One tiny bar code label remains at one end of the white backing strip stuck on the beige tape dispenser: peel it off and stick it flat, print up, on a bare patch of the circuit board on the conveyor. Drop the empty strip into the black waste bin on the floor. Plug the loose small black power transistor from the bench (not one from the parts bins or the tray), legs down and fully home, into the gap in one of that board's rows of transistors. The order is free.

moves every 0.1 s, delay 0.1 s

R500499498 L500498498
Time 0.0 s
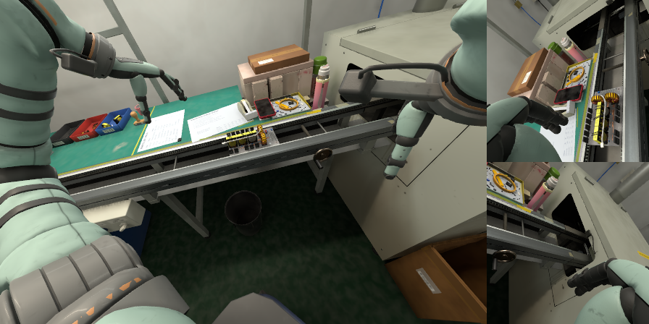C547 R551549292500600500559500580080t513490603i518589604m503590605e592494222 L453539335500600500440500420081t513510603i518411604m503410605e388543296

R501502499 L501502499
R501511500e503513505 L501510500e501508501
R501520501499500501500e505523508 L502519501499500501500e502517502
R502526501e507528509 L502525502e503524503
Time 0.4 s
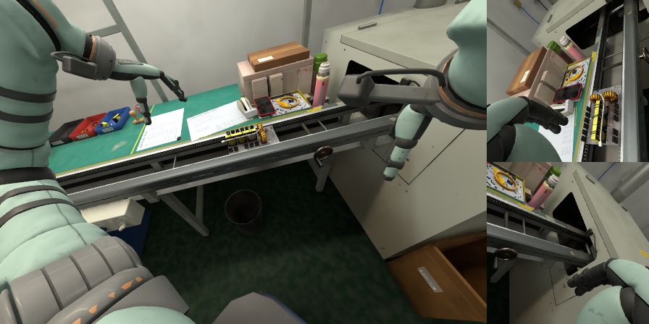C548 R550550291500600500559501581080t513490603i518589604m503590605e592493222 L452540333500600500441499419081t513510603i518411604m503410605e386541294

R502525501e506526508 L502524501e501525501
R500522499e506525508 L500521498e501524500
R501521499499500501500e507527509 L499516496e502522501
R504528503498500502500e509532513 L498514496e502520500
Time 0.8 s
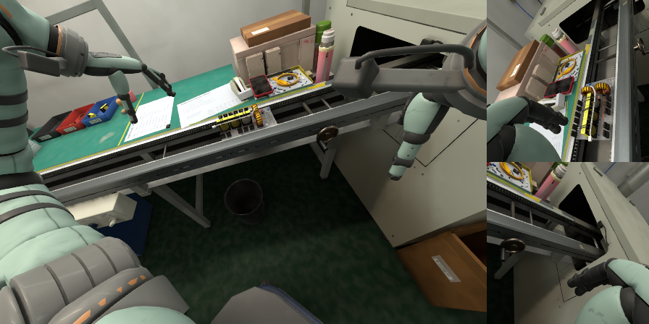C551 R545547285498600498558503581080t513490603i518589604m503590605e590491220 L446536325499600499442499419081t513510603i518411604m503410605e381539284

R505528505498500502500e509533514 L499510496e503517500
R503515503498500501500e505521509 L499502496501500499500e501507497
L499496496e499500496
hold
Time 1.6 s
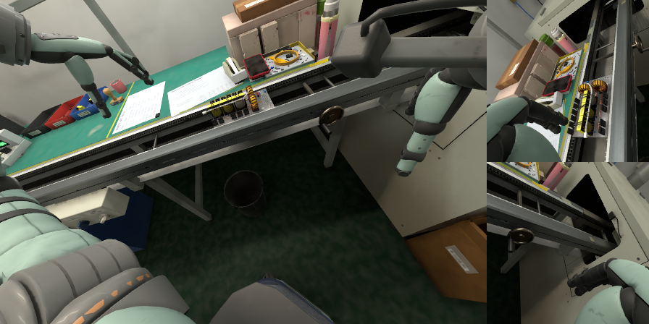C552 R542546283497600495557506582080t513490603i518589604m503590605e590491219 L441529319500600500443500418081t513510603i518411604m503410605e377534277

Li498500500m500520498
Li496500500m500543483
Li496500500m501547463
Li497500500m502530463
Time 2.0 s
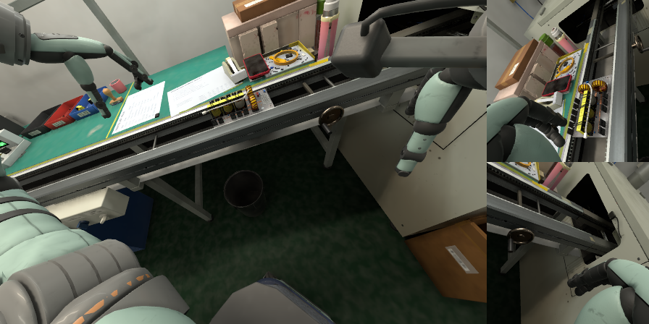C552 R542546283497600495557506582080t513490603i518589604m503590605e590491220 L441529319500600500443500418066t513510603i515411604m504452589e377534277

Lm501512476
hold
Lm500501495
hold
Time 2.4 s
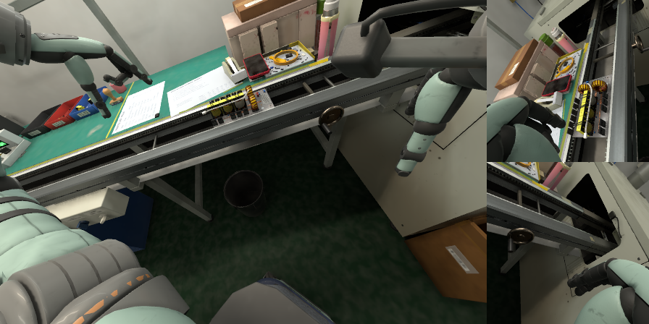C552 R542546283497600495557506582080t513490603i518589604m503590605e590491219 L441529319500600500443500418061t513510603i513411604m505463566e377534277

L499498500
L497497504500501500500
L494496510501502499500
L490495516501504498500e504509510
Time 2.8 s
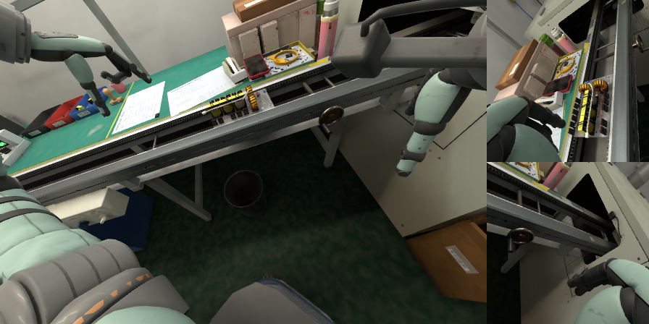C552 R542546283497600495557506582080t513490603i518589604m503590605e589491220 L440528322501600500441501419061t513511603i513411604m505463563e377534278

L485495522501505498500e506512514
L482495529502506498500e508512517
L480497534502508498500e509512518
L477501537502509498500e511513520
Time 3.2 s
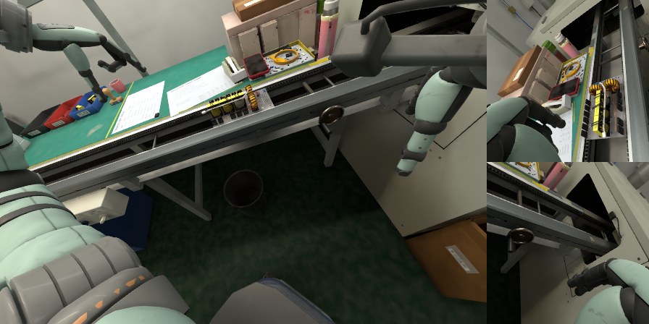C552 R542546283497600495557506582080t513490603i518589604m503590605e589491219 L432527335505600501434504425061t513511603i513411604m505463562e380539284

L476506541503510499500e512512520
L500498499500500500500e501499501
hold
hold
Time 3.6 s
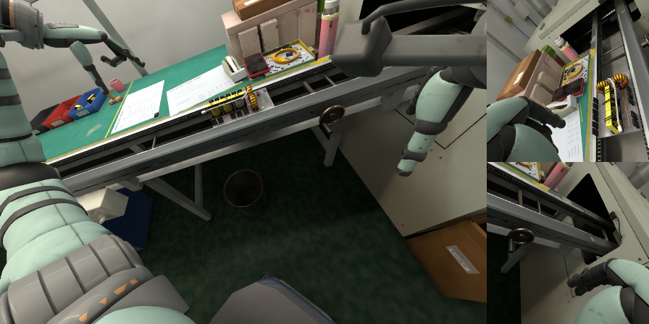C553 R542546282497600495557506582080t513490603i518589604m503590605e590490219 L429528339506600501431505428061t513511603i513411604m505463562e382541286

hold
hold
R503498502 L499500500500501500500
R517492511 L493504507501504501500t500494501i500505501
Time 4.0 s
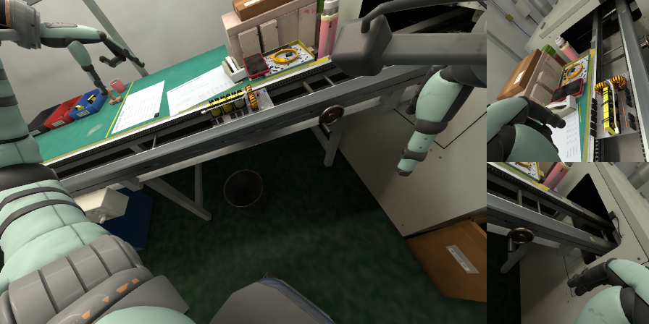C552 R543545283497600495557506582080t513490603i518589604m503590605e590491219 L429528339506600501431505428061t513511603i513411604m505463562e382541286

R532485520 L486510515502508502500t500491500i499510498
R538479524503501502500 L483514519502510502500t500488495i500512494
R536476522507502504500 L482514520503510502500t500487488i500513487
R528473514511503506500 L482513520503510502500t500489488i500511489
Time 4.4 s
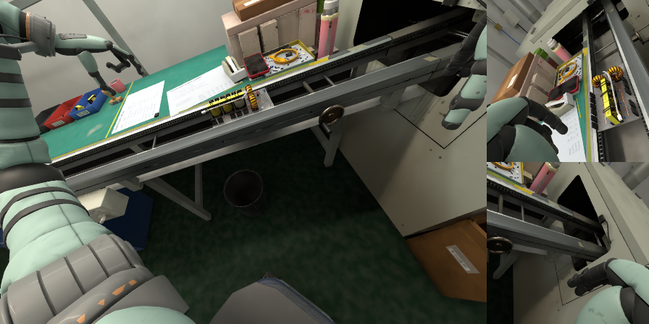C552 R557537293493600500558504581080t513490603i518589604m503590605e595493215 L422534348504600503421505439039t513497600i513426599m505463562e382544287

R521471507514503507500 L482513519503510503500t500490491i500510493
R518470505515504508500 L482513519503510503500t501489496i501510498
R516471505515504509500 L482513519502510503500t501490498i501505499
R516472505515504510500 L483513520502510503500t501495499i501505500
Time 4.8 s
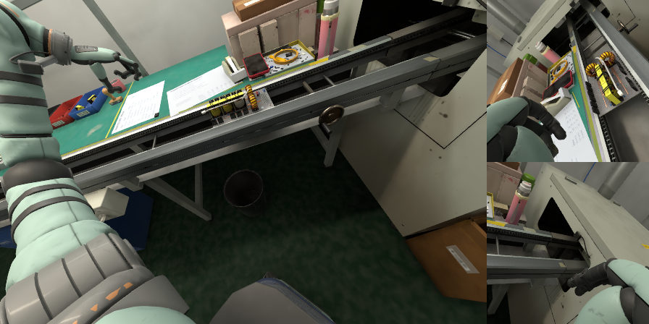C552 R565525297482596521563495578080t513490603i518589604m503590605e601496208 L414541357501600506412504452021t514484591i514438592m505463562e385544291

R517472505516504510500 L483513520503509502500
R517472505516504509500 L482513520503509502500
R516471504515504509500 L482513520503510503500
R516472505515504509500 L483513520503510503500t500499500
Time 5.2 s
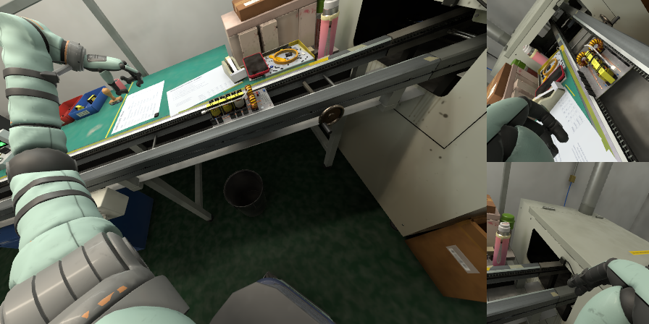C552 R572512301471585544569487572080t513490603i518589604m503590605e606500202 L406548367500600509406503466018t514482590i514441592m505463562e389540295

R516473505515504509500 L484512519503510503500e519485517
R513479503511503507500 L487509514502507502500t500499500e518486516
R509485502508502505500 L491505509502505502500i500502499e515489512
R507488501507502504500 L491503507502504502500i499500500e517493514
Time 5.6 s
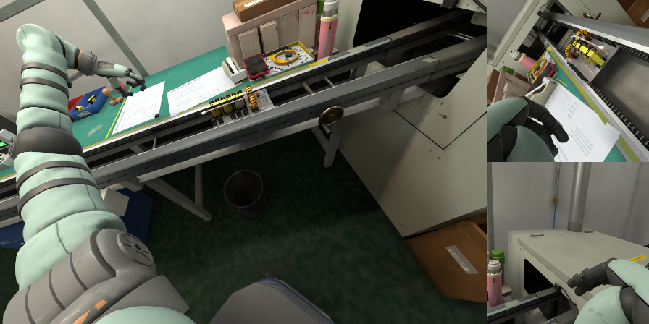C552 R578504303465573558573483566080t513490603i518589604m503590605e608502199 L401553374499599512403501477017t514481590i514441592m505463562e394535301

R507488501506502504500 L491504506502503501500e519499518
R506489501506501503500 L494503505501503501500i500499500e521497517
R503493500 Le513498510
hold
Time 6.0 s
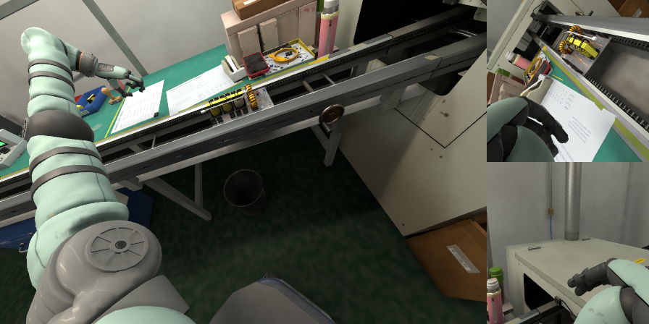C552 R580499304463566565575480563080t513490603i518589604m503590605e609503198 L397555377498599514402501482016t514481590i514441591m505463562e403532307

hold
hold
hold
R501499499
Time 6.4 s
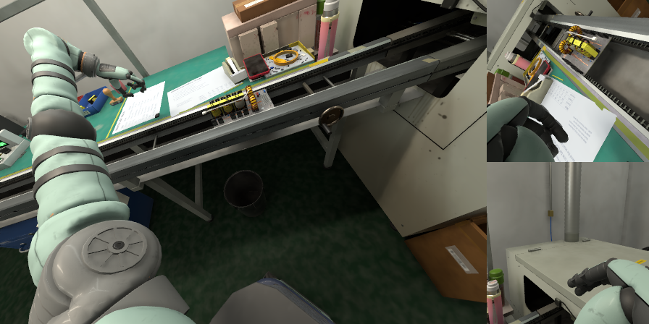C552 R580500305463566565575480563080t513490603i518589604m503590605e609503198 L397555378498599514402500482017t514481590i514440591m505463562e403532308

hold
hold
R500498498
R501498498
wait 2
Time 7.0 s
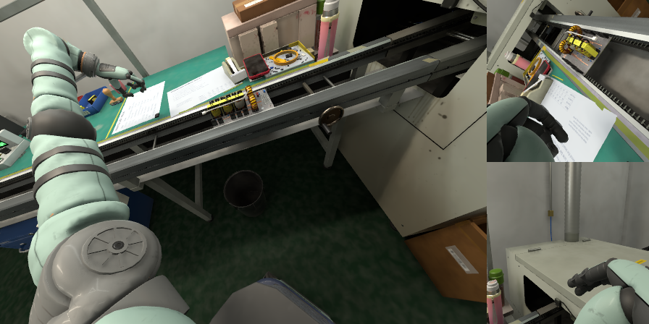C552 R580499304463566565575480563080t513490603i518589604m503590605e609503198 L397555378498599514402500482017t514481590i514440591m505463562e403532308

L501512498
L501525498e488524495
L500530498e489529495
Re499500502 L500527497e492527496
